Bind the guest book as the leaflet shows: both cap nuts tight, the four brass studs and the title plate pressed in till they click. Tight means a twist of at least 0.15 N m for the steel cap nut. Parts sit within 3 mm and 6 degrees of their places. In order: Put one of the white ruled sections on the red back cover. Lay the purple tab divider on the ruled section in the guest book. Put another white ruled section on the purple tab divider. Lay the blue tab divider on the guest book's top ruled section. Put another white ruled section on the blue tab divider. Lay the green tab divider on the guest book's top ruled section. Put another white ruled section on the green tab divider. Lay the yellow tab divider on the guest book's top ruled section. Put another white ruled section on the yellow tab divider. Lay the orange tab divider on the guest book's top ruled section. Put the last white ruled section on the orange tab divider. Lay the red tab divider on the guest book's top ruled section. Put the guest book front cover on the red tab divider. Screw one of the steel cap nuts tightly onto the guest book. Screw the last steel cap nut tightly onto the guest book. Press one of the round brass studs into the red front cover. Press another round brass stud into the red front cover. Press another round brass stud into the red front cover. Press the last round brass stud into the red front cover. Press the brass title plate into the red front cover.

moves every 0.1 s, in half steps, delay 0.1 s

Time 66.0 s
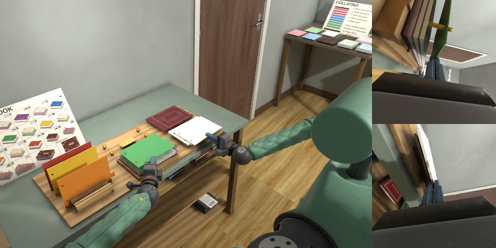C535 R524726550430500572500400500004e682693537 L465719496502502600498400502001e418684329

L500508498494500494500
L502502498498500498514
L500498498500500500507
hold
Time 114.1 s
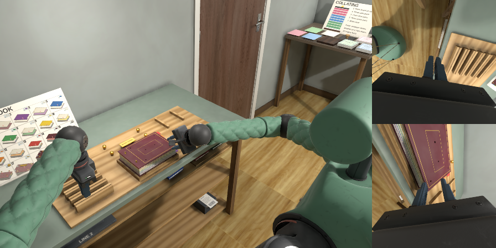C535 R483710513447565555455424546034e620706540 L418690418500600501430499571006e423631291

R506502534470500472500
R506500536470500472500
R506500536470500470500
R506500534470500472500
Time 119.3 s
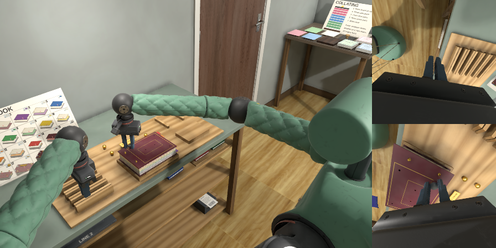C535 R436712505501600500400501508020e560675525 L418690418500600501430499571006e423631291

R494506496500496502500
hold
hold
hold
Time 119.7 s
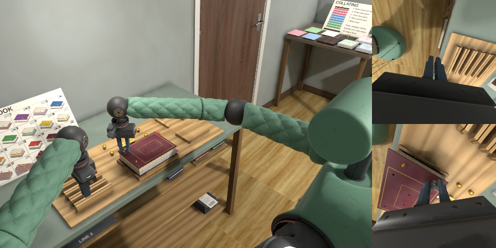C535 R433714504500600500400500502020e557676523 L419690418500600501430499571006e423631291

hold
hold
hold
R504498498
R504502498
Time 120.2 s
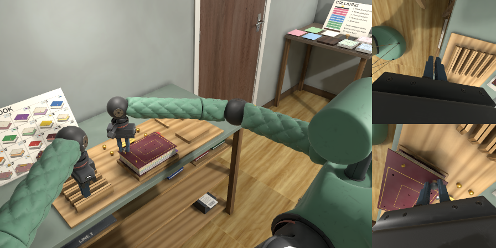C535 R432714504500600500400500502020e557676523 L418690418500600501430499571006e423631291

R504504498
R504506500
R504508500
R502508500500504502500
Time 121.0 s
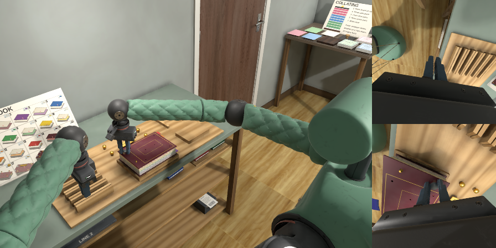C535 R433717503500600500402500519020e558677523 L419690418500600501430499571006e423631291

R504496498500614500500e483520483
R504496498500614500500
R504496498500616500500
R504496498500616500500e487522483
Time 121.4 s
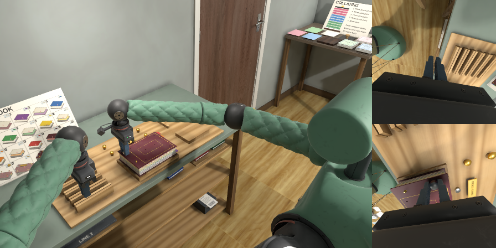C535 R433717503500600500442500581020e557681522 L419690418500600501430499571006e423631291

R504496498500618500500
R504496498500616500500
R504496498500614500500
R504496498498616502500e485526481
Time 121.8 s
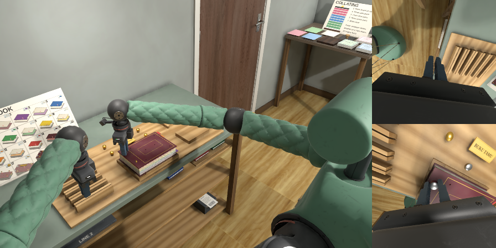C535 R433717504500600500521500598020e556686520 L419690418500600501430499571006e423631291

R504496498498616502500
R504496498500618500500
R504496496498616500500
R504496496498618500500e482528475
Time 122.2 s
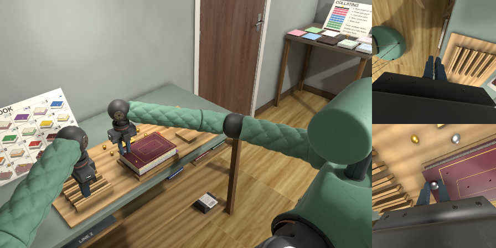C535 R433717504500600501586500552020e556691518 L419690418500600501430499571006e423631291

R502496496498616500500
R502496496500616500500
R502496496500616500500
R502496496500612502500e482524473
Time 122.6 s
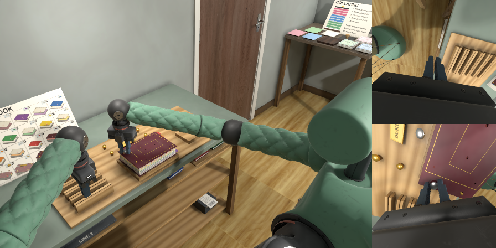C535 R433717504500600500596500471020e554698514 L419690418500600501430499571006e423631291

R502496496500592502500e489500491
R502496498498568502500e492490499
R502496498498538502500
hold
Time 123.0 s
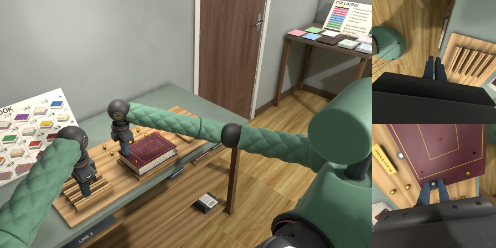C535 R433717504500600500558500418020e554700512 L419690418500600501430499571006e423631291

R502496498500502500500
hold
R502496498500494500514
R502496498500476500508
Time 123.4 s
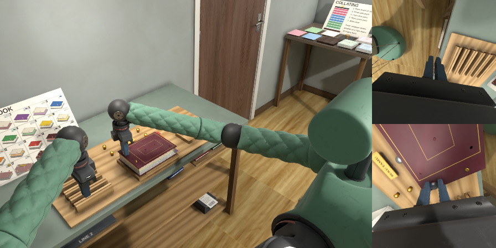C535 R433717504500600500552500415020e553700512 L419690418500600501430499571006e423631291

R502496498500452500500e497464512
R502496500500424500500e506422536
R504494502500402500500e506422534
R506494504500390500500
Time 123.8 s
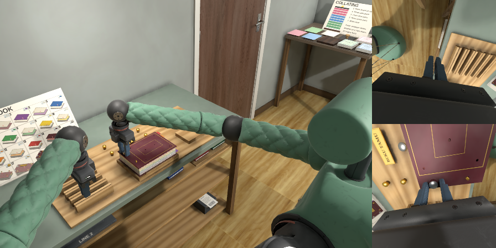C535 R432717503500600501581500442028e555693516 L418690418500600501430499571006e423631291

R504496500498386500500e494472504
R502496500498388500500
R502494500500386500500
R502498498500386500500e492478499
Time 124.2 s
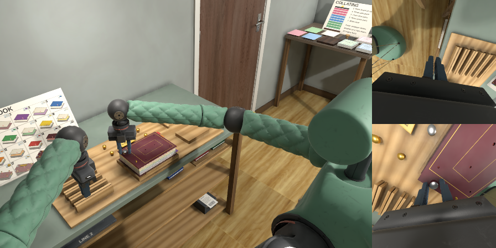C535 R433717503500600500598500518028e557684521 L419690418500600501430499571006e423631291

R502496500500388500500
R502494500500388500500
R504496500500388500500
R504496500500390500500e490482497
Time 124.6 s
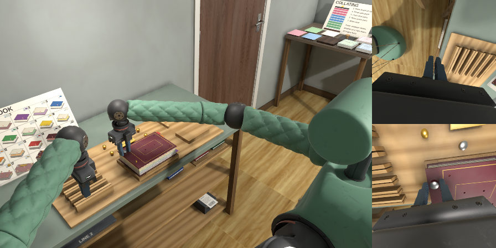C535 R433717503500600501555500583028e557680522 L419690418500600501430499571006e423631291

R502496500500388500500
R502496500500386500500
R504498500500388500500e490488495
R504496502500386500500
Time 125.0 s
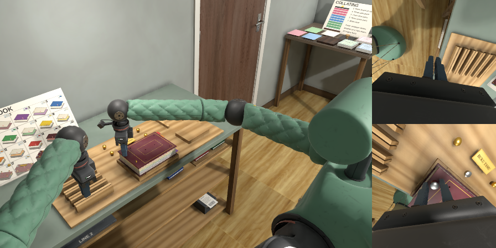C535 R433717503500600500479500598028e557676523 L419690418500600501430499571006e423631291

R504496502500388500500
R502496498500388500500e488488493
R502496498500386500500
R502496500500390500500
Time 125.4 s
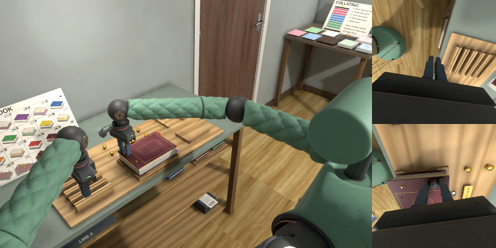C535 R433717503500600500415500553028e558673524 L419690418500600501430499571006e423631291

R504496500500388500500
R504496500500386500500e488488493
R504496500500386500500
R502496500500390500500
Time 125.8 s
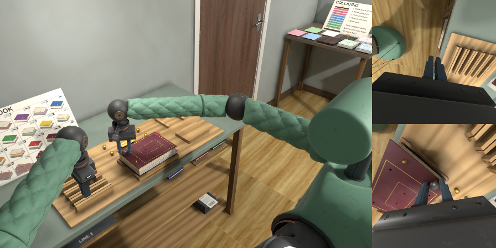C535 R433717503500600500403500475028e558670525 L419690418500600501430499571006e423631291

R502498500500388500500
R502498500500388500500e485492491
R504496500500392500500
R504494500500412502500
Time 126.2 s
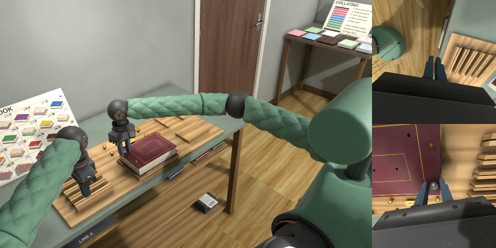C535 R433717503500600500450500414028e558668525 L419690418500600501430499571006e423631291

R502496500500438502472
R502498500500486500500
R502498498500532500500e487504489
R504498498500574500500
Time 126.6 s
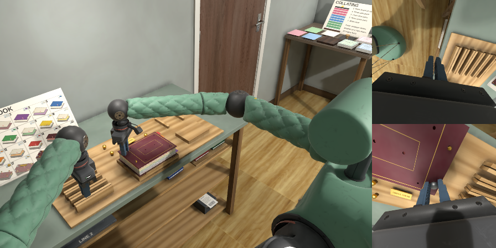C535 R433717503500600500477500403020e558667525 L419690418500600501430499571006e423631291

R504498498500600500500
R504498498498614500500e483518487
R502498498500616500500
R504498498500614500500
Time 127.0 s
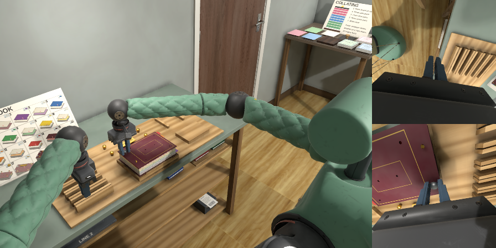C535 R433717503500600500420500440020e558668525 L419690418500600501430499571006e423631291

R504498500500614502500e487518489
R504498500500614502500
R504498500498616502500
R504498498498616500500e485518487
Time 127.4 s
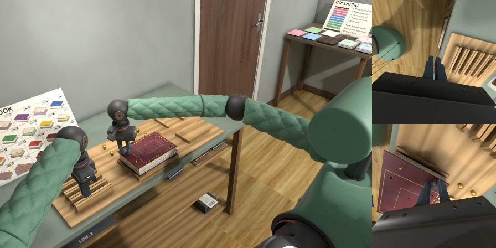C535 R433717503500600501401500516020e558670524 L418690418500600501430499571006e423631291

R504498498498612500500
R504498498500612500500
R504498498500612500500
R504498498500614500500e485520485
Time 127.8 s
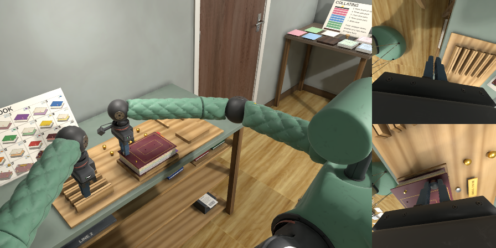C535 R433717503500600500444500583020e558673524 L419690418500600501430499571006e423631291

R504498498498614500500
R504498498498614500500e487516487
R504498498500614500500
R504498498500614500500
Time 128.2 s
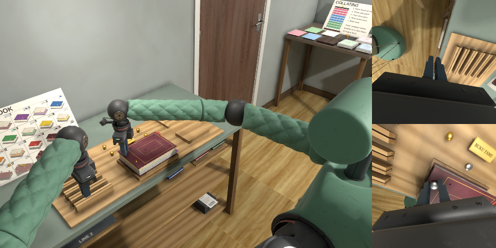C535 R433717503500600500521500598020e557677523 L419690418500600501430499571006e423631291

R504498498498612502500
R504498498498614502500e487524485
R504498498498614500500
R504498498498614500500
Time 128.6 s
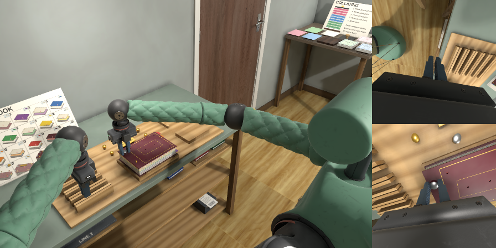C535 R433717504500600500585500552020e557681522 L419690418500600501430499571006e423631291

R504498498500612500500
R504498498500614500500e485526481
R504498498498614500500
R504498498498614502500e487524483
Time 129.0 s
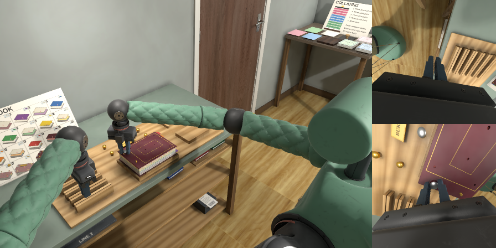C535 R433717504500600501597500476020e556685520 L419690418500600501430499571006e423631291

R504498498500612502500
R504498498500592500500
R502498498500566500500
R502498498500538500500
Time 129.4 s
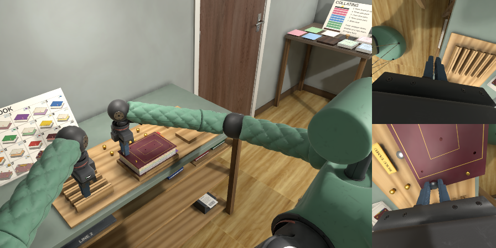C535 R433717504500600500557500418020e556690518 L419690418500600501430499571006e423631291

hold
hold
hold
R504498498498476500514
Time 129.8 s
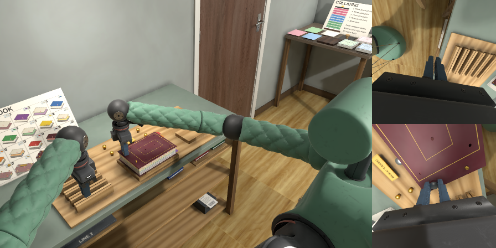C535 R433717504500600501548500412020e555692517 L419690418500600501430499571006e423631291

R504498498498450500508e494486500
R504498498500422500500
R502494502500398500500
R502494502500388500500e494472502
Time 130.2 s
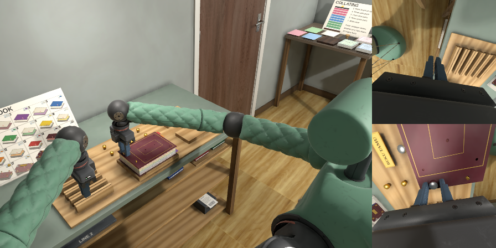C535 R433717503500600500579500439028e556689518 L419690418500600501430499571006e423631291

R504496502500388500500
R504496502500386500500
R502496500498388500500e492480499
R502496500500386500500
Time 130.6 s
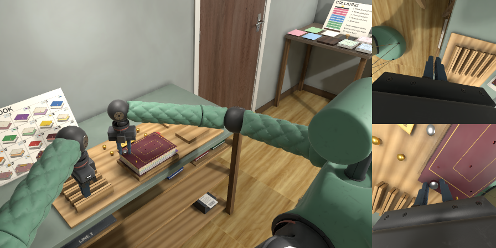C535 R433717503500600500599500515028e557684521 L419690418500600501430499571006e423631291

R504496500500384500500
R504496498500386500500e490482497
R502496500500388500500
R502496500500386500500
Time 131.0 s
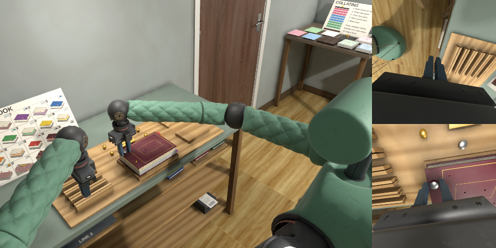C535 R433717503500600500557500582028e557680522 L419690418500600501430499571006e423631291

R502498500500386500500e492482497
R504496500500386500500
R504494500500386500500
R504496500500386500500
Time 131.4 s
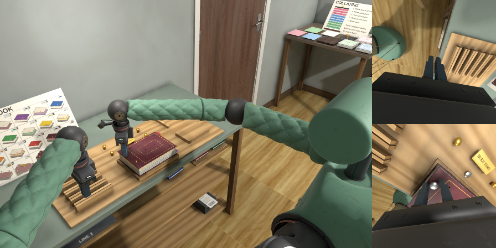C535 R433717503500600500479500598028e558675523 L419690418500600501430499571006e423631291

R502496500500386500500e488488493
R502496500500388500500
R502496500500386500500
R504498500500386500500e488490493
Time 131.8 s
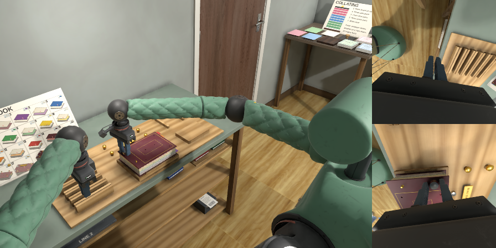C535 R433717503500600500415500552028e558672524 L419690418500600501430499571006e423631291

R504496500500386500500
R502496500500386500500
R502498498500384500500
R502496498500386500500e485492491
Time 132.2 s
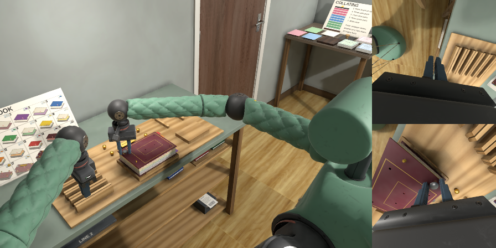C535 R433717503500600500403500474028e558670525 L419690418500600501430499571006e423631291

R504496500500386500500
R504496502500386500500
R504496500500388502500e488494493
R502496500500406502500
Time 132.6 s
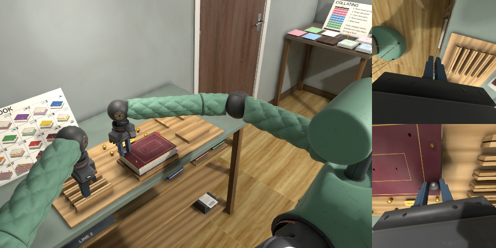C535 R433717503500600500452500412028e558668525 L419690418500600501430499571006e423631291

R502496500500436500472
R504498498500486500500
R502496498500532500500
R502498500500574500500e487508489
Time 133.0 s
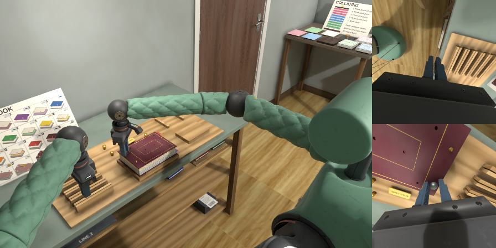C535 R433717503500600500481500402021e558666525 L419690418500600501430499571006e423631291

R502498500498600500500
R502498500500612500500
R504498500500614502500
R502498500500614502500e487516489
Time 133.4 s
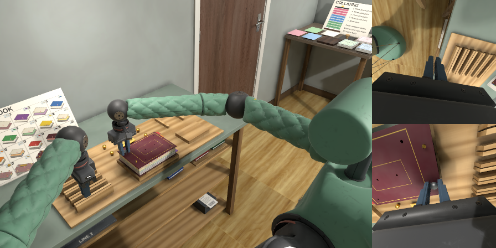C535 R433717503500600500423500436020e558668525 L419690418500600501430499571006e423631291

R504498500500614500500
R504498500500612500500
R504498500500616500500e485518487
R504498500500614500500
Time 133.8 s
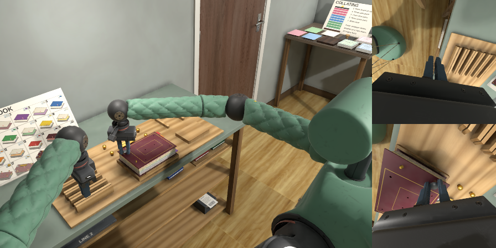C535 R433717503500600500401500512020e558671524 L418690418500600501430499571006e423631291

R504498500500614500500
R504498500500614500500e487516487
R504498500500614502500
R504498500500612502500
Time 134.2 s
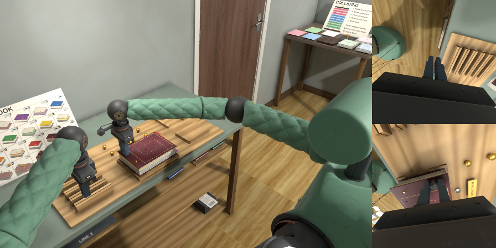C535 R433717503500600500440500580020e558673524 L419690418500600501430499571006e423631291

R504498500500614500500e487524485
R504498500498612500500
R504498500498612500500e487516487
R504498500498614500500
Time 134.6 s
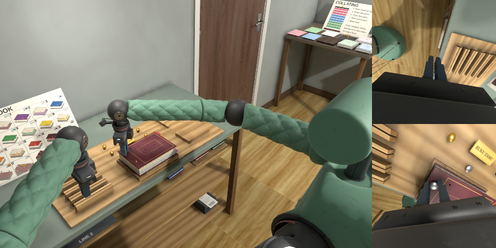C535 R433717503500600500517500599020e557677523 L419690418500600501430499571006e423631291

R504498500500612500500
R504498498500614500500
R504498498500612502500e487524485
R504498498500614502500
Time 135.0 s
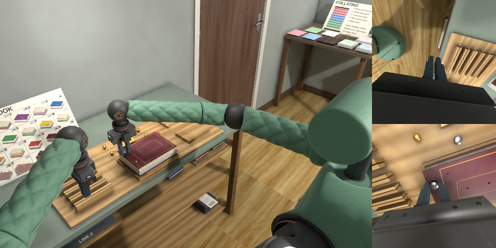C535 R433717504500600500582500557020e557680522 L419690418500600501430499571006e423631291

R504498498498616500500
R504498498498614500500e485524481
R504498498500614502500
R504498498500612502500
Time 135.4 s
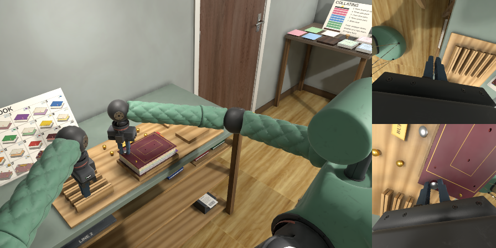C535 R433717504500600500598500479020e557685520 L419690418500600501430499571006e423631291

R504498498500610500500e485528479
R504498498498590500500
R502498498498568500500
R502498498500536500500
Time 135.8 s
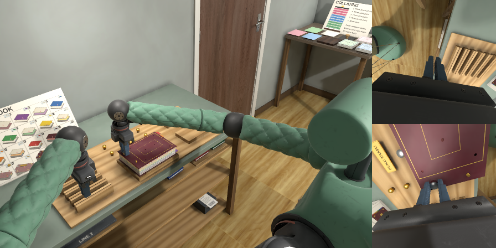C535 R433717503500600500561500421020e556690518 L419690418500600501430499571006e423631291

R502498498500514500500
hold
hold
R504498498500476500515
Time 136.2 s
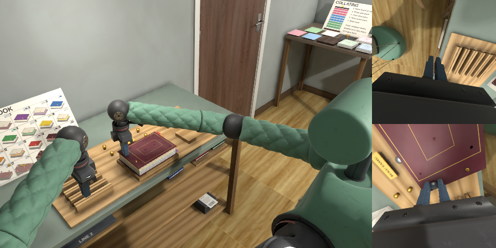C535 R433717503500600500552500414020e555691518 L419690418500600501430499571006e423631291

R504498498500450500508e494482500
R504498498500422500500
R502498500500400500500
R502496502498390500500
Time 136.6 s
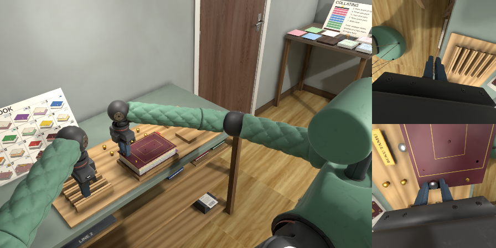C535 R433717503500600501581500442028e556688519 L419690418500600501430499571006e423631291

R504496502500386500500e494476502
R504494502500386500500
R502494500500386500500
R502496498500386500500e490482497
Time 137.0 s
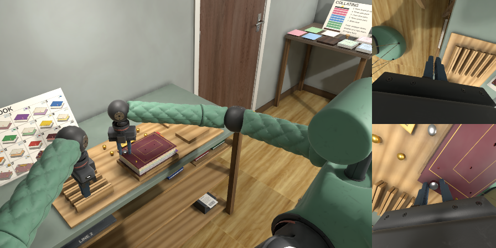C535 R433717503500600500598500518028e557683521 L419690418500600501430499571006e423631291

R502498498500384500500
R502496500500386500500e490480497
R504498500500386500500
R504494500500388500500
